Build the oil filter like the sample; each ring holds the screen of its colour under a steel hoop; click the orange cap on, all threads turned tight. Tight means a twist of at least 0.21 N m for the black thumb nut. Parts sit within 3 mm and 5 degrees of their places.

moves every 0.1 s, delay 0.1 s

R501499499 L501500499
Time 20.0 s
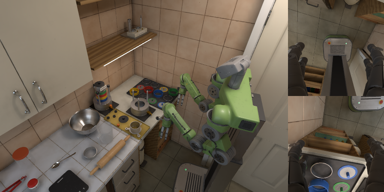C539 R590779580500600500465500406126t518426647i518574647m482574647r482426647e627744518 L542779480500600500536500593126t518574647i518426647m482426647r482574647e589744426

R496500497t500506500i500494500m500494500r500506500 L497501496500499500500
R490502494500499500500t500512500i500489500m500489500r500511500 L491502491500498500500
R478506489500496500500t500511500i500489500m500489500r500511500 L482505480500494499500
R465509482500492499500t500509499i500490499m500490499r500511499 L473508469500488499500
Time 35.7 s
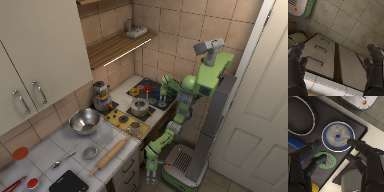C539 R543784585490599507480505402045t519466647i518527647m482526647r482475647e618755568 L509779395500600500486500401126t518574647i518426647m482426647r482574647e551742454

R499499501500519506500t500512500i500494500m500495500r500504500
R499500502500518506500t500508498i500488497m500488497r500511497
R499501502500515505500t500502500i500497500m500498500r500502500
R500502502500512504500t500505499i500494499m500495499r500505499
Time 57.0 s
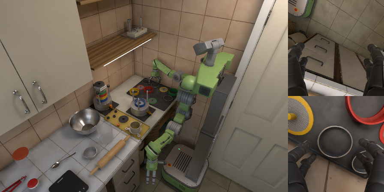C539 R529789668500600500400500500095t518444647i518555647m482555647r482445647e583733613 L509779395500600500486500401126t518574647i518426647m482426647r482574647e551742454

hold
hold
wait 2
R501500499
hold
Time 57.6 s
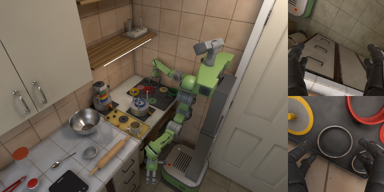C539 R529789668500600500400500500095t518444647i518555647m482555647r482445647e583733613 L509779395500600500486500401126t518574647i518426647m482426647r482574647e551742454

hold
R501499500
hold
R502504500
R503514499
R504519499
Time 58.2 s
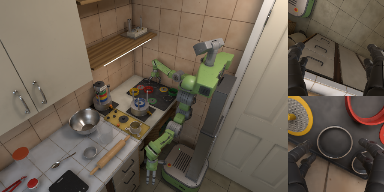C539 R529792667500600500400500500095t518444647i518555647m482555647r482445647e584734613 L509779395500600500486500401126t518574647i518426647m482426647r482574647e551742454

R503517499
R502511500t500508500i500496500m500495500r500504500
R501508500
R501504500i500496500m500495500r500505500
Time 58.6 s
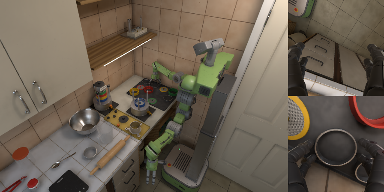C539 R530798667500600500400500500088t518449647i518553647m482552647r482447647e584737612 L509778395500600500486500401126t518574647i518426647m482426647r482574647e551742454

Rt500497500i500495500m500495500r500505500
Rm500501500
Rt500503500i500493500m500492500r500508500
Rt500518500i500474498m500473498r500527498
Rt500530497i500457492m500455492r500544492
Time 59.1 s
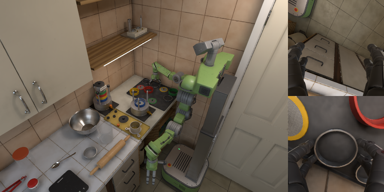C539 R530798667500600500400500500083t518450647i518549647m482550646r482450647e584737612 L509779395500600500486500401126t518574647i518426647m482426647r482574647e551742454

R502497500t500532495i500452489m500451489r500550488
R502492500t500530495i500455490m500454490r500547489
R505486495t499528496i500459491m500458491r500543491
R511481488500498500500t499523498i500464494m500463494r500538494
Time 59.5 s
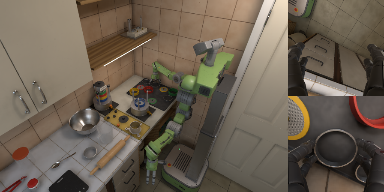C539 R530796667500600500400500500080t519451647i518547647m482548647r482451647e584737612 L509778395500600500486500401126t518574647i518426647m482426647r482574647e551742454

R520481478500496500500t499519499i500470496m500469496r500532496
R529481470500494501500t499516499i500475497m500474497r500528497
R536487468500492500500t499514499i500477498m500476498r500525498
R539493472499491499500t499513499i500479498m500478498r500524498
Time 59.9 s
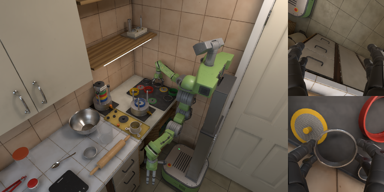C539 R541788656499600501400499492081t519451647i518548647m482549647r482450647e595741601 L509779395500600500486500401126t518574647i518426647m482426647r482574647e551742454

R536499479499492499500i500480499r500523499
R529502488499494499500t499513500m500479499e520503484
R520504494i500481499r500523499e513500491
R512504498499498499500e507500496
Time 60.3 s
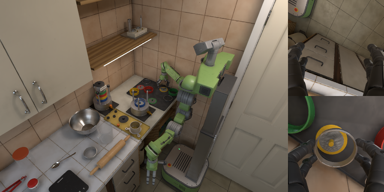C539 R552788649499600501401499483081t519450647i518548647m482549647r482450647e603744595 L510778395500600500486500401126t518574647i518426647m482426647r482574647e551742454

R506503499i500479498m500478498r500525498e503501499
Re500500500
Rt500514499i500478498m500476498r500527498
hold
hold
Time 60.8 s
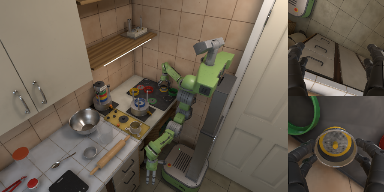C539 R554789649500600500402500482081t519451647i518548647m482549647r482450647e604744593 L509779395500600500486500401126t518574647i518426647m482426647r482574647e551742454

R502501501r500525498
R502505502
R502509502
R501510501
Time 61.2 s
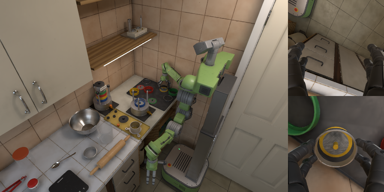C539 R554791649500600500402500482081t519451647i518548647m482549647r482450647e604744593 L509779395500600500486500401126t518574647i518426647m482426647r482574647e551742454

R501511500
R501511500t499513499i501479498m501478498r501524498
R502510500t499506500i500490500m500489500r500511500
R501506500t500499500i500500501m500500501r500500501
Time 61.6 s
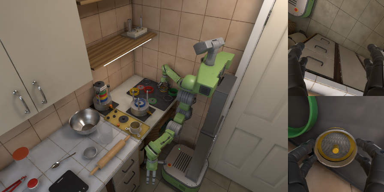C539 R554796650500600500402500482082t519450647i518548647m482549647r482450647e605747593 L509779395500600500486500401126t518574647i518426647m482426647r482574647e551742454

R501503500i500501500m500501500r500499500
Rt500499500i500502500m500502500r500499500
Rt500498500i500502500m500502500r500499500
Rt500497500i500503500m500503500r500497500
Rt500495500i500504500m500504500r500495500
Rt499497500r500497500
R502499500r500499500
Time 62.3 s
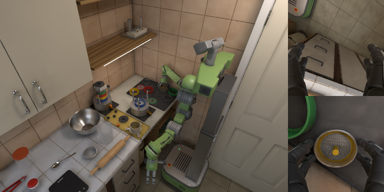C539 R554797650500600500402500482092t519445647i518553647m482554647r482444647e605748593 L509779395500600500486500401126t518574647i518426647m482426647r482574647e551742454

R502497500
R501495500
R501493500
R501491500
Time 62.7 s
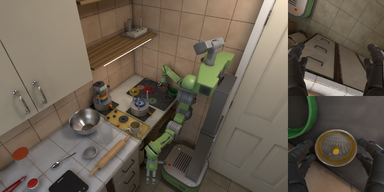C539 R554796650500600500402500482094t518444647i518554647m482555647r482444647e605747593 L509779395500600500486500401126t518574647i518426647m482426647r482574647e551742454

R501489500t500503500
R500490500500499501500t500508500i500495500m500495500r500506500
R499492499500496501500t500513500i500490500m500489500r500511500
R499494498501493502500t500510500i500490500r500511500
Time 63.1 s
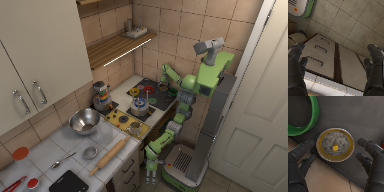C539 R554792649499600500402499480082t518452647i518550647m482551647r482449647e605745593 L509779395500600500486500401126t518574647i518426647m482426647r482574647e551742454

R498495499502490502500t500506500i500489500m500489500r500511500
R498496499503487503500t500503500i500489500m500489500r500511500
R499497499503484503500t500503500i500489500m500489500r500511500
R500497499503482504500t500505500i500488500m500488500r500512500
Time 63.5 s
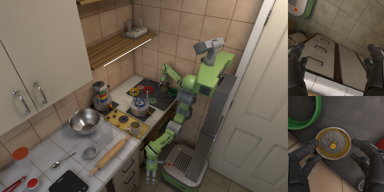C539 R553790649496600503406497466065t518458647i518539647m482539647r482461647e605746592 L509779395500600500486500401126t518574647i518426647m482426647r482574647e551742454

R500496501504481504500t500509500i500488500m500488500r500512500
R500496502505481504500t500512500i500487500m500487500r500513500
R500497502505482503500t500512500i500494500m500489500r500512500
R501497503505483503500t500512500i500493500m500494500r500506500
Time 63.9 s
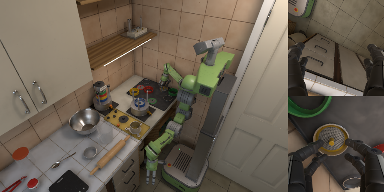C539 R552789649489599507419496441040t518469647i518525647m482525647r482475647e608747590 L509779395500600500486500401126t518574647i518426647m482426647r482574647e551742454

R501497503505485502500t500503500i500494499m500495499r500504499
R501497503504487502500t500510497i500481494m500483494r500516494
R501497503503489502500t500504500i500498500m500499500r500501500
R501497503503491501500t500508498i500492497m500491497r500509497
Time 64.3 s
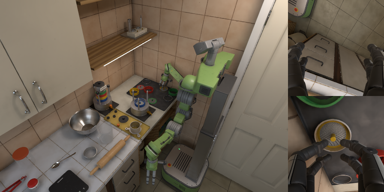C539 R552788651484598511435498424015t518481645i518512644m482512644r482487644e610748588 L509779395500600500486500401126t518574647i518426647m482426647r482574647e551742454

R501498502503493501500t500500501i500508502m500507502r500493502
R500498502502495501500t500499501
R501498502501497501500
Rr500497501
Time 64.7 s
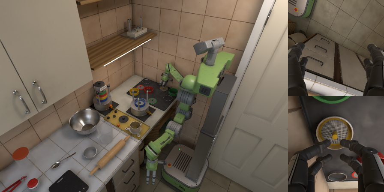C539 R551787652482598512441500419021t518481647i518518646m482518646r482482646e610748588 L509779395500600500486500401126t518574647i518426647m482426647r482574647e551742454

R501499501501499500500
hold
hold
R501506501
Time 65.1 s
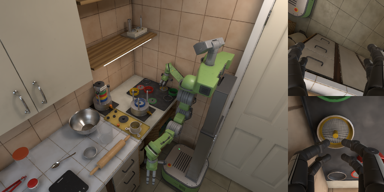C539 R551787652482597513442500418023t518481647i518519646m482519646r482481646e610748588 L509779395500600500486500401126t518574647i518426647m482426647r482574647e551742454

R501513501
R501518501499500501500
R501519501t500503499i500498500m500498500r500502500
R501514501t500506499i500496500m500496500r500504500
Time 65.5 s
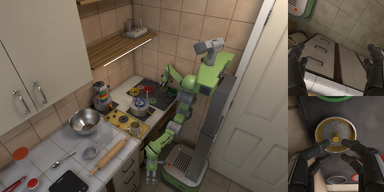C539 R551792652481597512442499418023t518481647i518519646m482519646r482481646e611750588 L509779395500600500486500401126t518574647i518426647m482426647r482574647e551742454

R502508500t500505500r500504500
Rt500504500i500496500m500496500r500505500
Rt500504500i500496500m500496500r500504500
R501501500t500503500i500496500m500496500r500504500
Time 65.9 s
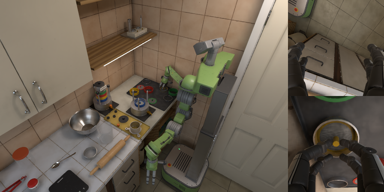C539 R551795652481597512442499418012t518487646i518515646m482514646r482486646e611751587 L509779395500600500486500401126t518574647i518426647m482426647r482574647e551742454

Rt500504498i500494498m500494498r500506498
R501500500t500515493i500478490m500480490r500521490
Rt500524486i500466479m500469480r500531480
R501499500t500523487i500468481m500475484r500526484
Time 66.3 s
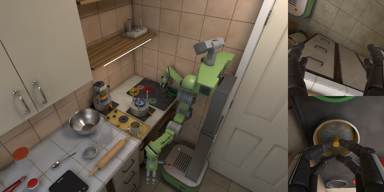C539 R551796652481597512442499418009t518488646i518513646m482506643r482495643e611751587 L509779395500600500486500401126t518574647i518426647m482426647r482574647e551742454

R501494500t500523488m500476486
R501488500t500520490i500472485m500480489r500520489
R501479497t500514495i500480491m500488495r500512495
R502472495500500499500t500510496i500485494m500493497r500507497
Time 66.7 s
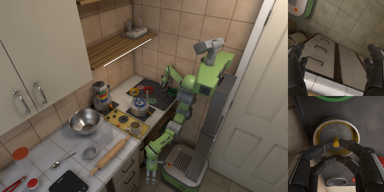C539 R551792652481597512442499419008t518489646i518512646m482505643r482495643e611750587 L509778395500600500486500401126t518574647i518426647m482426647r482574647e551742454

R502471498t500513495i500482492m500489495r500511495
R501477502500500500500t500514494i500480491m500487494r500513494
R501485504t500516493i500478490m500485493r500515493
R501491503t500517492i500477489m500484492r500516492
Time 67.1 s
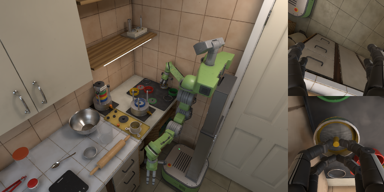C539 R551782652482597513442500419008t518489646i518513646m482506643r482495644e610746589 L509779395500600500486500401126t518574647i518426647m482426647r482574647e551742454

Ri500476488
R501498501t500516492i500477489m500485492r500515492
Rt500514493i500479490m500487493r500513493
Rt500514494i500480491m500488494r500512494
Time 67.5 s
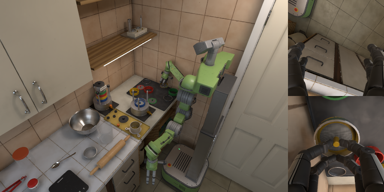C539 R551781653482598513442500419008t518489646i518513646m482505643r482495644e609746589 L509778395500600500486500401126t518574647i518426647m482426647r482574647e551742454

Rt500513494i500481491r500511494 B500500501
Rm500489495r500511495 B501498509
Rt500512494i500482492 B504496525
Rm500490495 B506493543
B508491557
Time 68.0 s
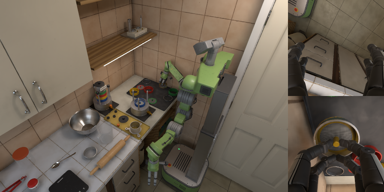C539 R545781650481597512446500416009t518489646i518513646m482506644r482494644e604746591 L515779391500600500491500400126t518574647i518426647m482426647r482574647e555742452

B509490565
Rt500513494i500481491m500489494 B510490569
B510490566
Rt500514494i500480491m500488494r500512494 B509491558
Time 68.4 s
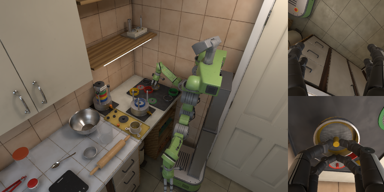C539 R522781642480598508460500408009t518489646i518513646m482506644r482494644e593746592 L536778382500600500507500400126t518574647i518426647m482426647r482574647e564742448

B506493544
B503496528
hold
hold
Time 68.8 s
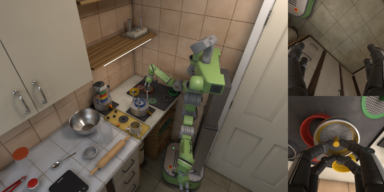C539 R505781632479598506473500404008t518489646i518513646m482506643r482494644e582746592 L554778376500600500521500402126t518574647i518426647m482426647r482574647e573742445

Rt500513495i500482492m500489496r500511495
hold
Rt500512494m500490495r500510495
Rt500511495i500484493m500492496r500508496
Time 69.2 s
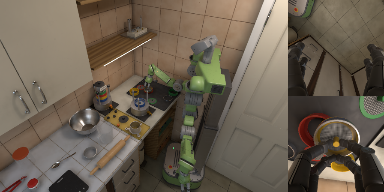C539 R505781631479598506473500404009t518489647i518513646m482505644r482494644e582746592 L554779375500600500521500402126t518574647i518426647m482426647r482574647e573742445

Rt500509496i500487495m500495497r500506497
hold
R502499500
hold
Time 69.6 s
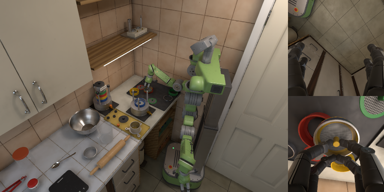C539 R505781632479598506473500404009t518488647i518513647m482506644r482494644e582746592 L554778376500600500521500402126t518574647i518426647m482426647r482574647e573742445

Ri500486494m500493497
R496499502500501500500r500507497
R488499505500503500500i500485494
R475500509500508500500
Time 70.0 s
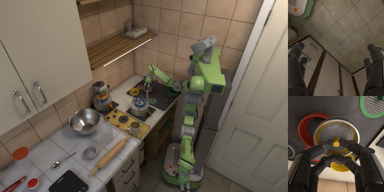C539 R504781632479598506473500404009t518488647i518513647m482506644r482494644e581746592 L554779376500600500521500402126t518574647i518426647m482426647r482574647e573742445

R462500513500513500500
R454500515500516500500
R451501516501517501500
R457502514501515501500
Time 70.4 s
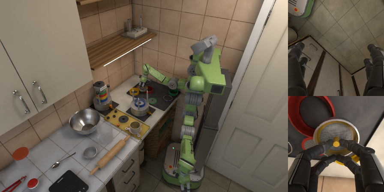C539 R487782637481598509455500411009t518488647i518513647m482506644r482494644e563741599 L554778376500600500521500402126t518574647i518426647m482426647r482574647e573742445

R467502511501511501500
R481502507501507502500
R492503503
R498502501500501501500
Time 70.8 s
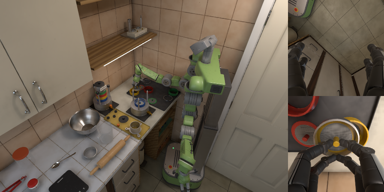C539 R475784641482598513443500418009t518488647i518513647m482506644r482494644e555737602 L554779376500600500521500402126t518574647i518426647m482426647r482574647e573742445

R500500501
hold
hold
R497499500501500500500
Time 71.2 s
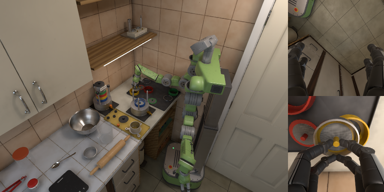C539 R474784642482597513442500418009t518488647i518513647m482506644r482494644e555737602 L554778376500600500521500402126t518574647i518426647m482426647r482574647e573742445

R494498499503500499500
R491498498504500499500
R490499497505500499500
R491501494507500499500
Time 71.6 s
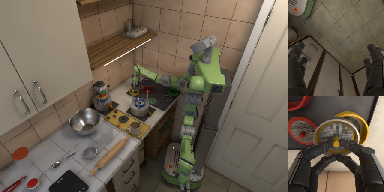C539 R472784641483597516442504418009t518488647i518513647m482506644r482494644e552736601 L554778376500600500521500402126t518574647i518426647m482426647r482574647e573742445

R493501492508500499500
R497503492507500499500
R500504493505500499500
R501503494
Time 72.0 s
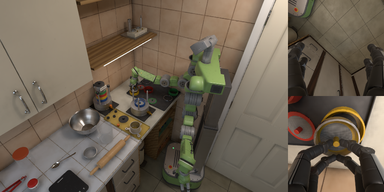C539 R468785638485595527443514419009t518488647i518513647m482506644r482494644e550737597 L554779375500600500521500402126t518574647i518426647m482426647r482574647e573742445

R500501494
R500500494500500500500
R500500493
R500501496496500501500
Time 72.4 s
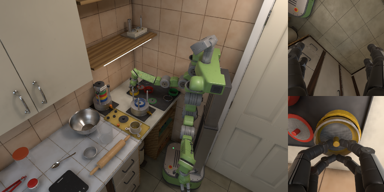C539 R468786635485595528443515419009t518488647i518513647m482506644r482494644e550737595 L554778376500600500521500402126t518574647i518426647m482426647r482574647e573742445

R501503501492500502500
R502505505489500502500
R502506506489500502500
R502504504492500502500
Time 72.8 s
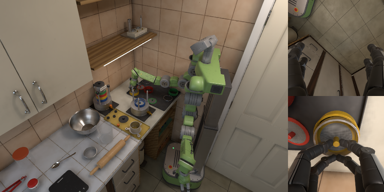C539 R467788635483597517442505418009t518488647i518513647m482506644r482494644e550737599 L554779375500600500521500402126t518574647i518426647m482426647r482574647e573742445

hold
R502499500t500496502i500504503m500505503r500495503
Ri500505503
Rm500504502
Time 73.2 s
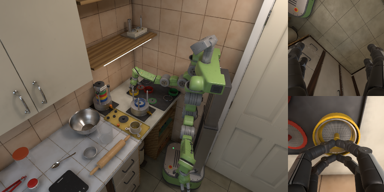C539 R468789636482598512442500418000t518493645i518506644m482507644r482494645e550737600 L554778376500600500521500402126t518574647i518426647m482426647r482574647e573742445

hold
R501501501r500499500
R501504500i500501500
R501507500
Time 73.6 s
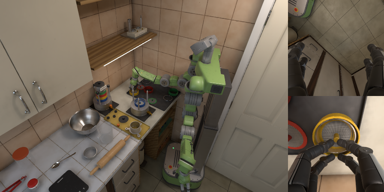C539 R468789636482598513442500418005t518489647i518510647m482511646r482490647e550737600 L554779375500600500521500402126t518574647i518426647m482426647r482574647e573742445

R502508500
R502506501t500495500i500506500m500505500r500495500
R502507501t500493500i500508501m500506500r500494500
Rt500493500i500508501
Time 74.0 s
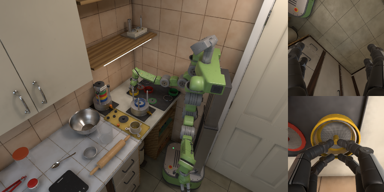C539 R468791635482597513442500418007t518488647i518511646m482511646r482489647e551738600 L554779375500600500521500402126t518574647i518426647m482426647r482574647e573742445

Rt500497500
Rt500501500i500501500
Ri500499500
R502497500i500498500
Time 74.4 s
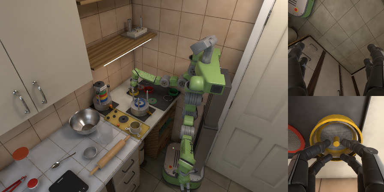C539 R468793636482598513442500418020t518483647i518518647m482516646r482483647e551738600 L554778376500600500521500402126t518574647i518426647m482426647r482574647e573742445

R501495500
R501490501
R501484501
R502479501500500499500t500495500i500505500m500505500r500495500
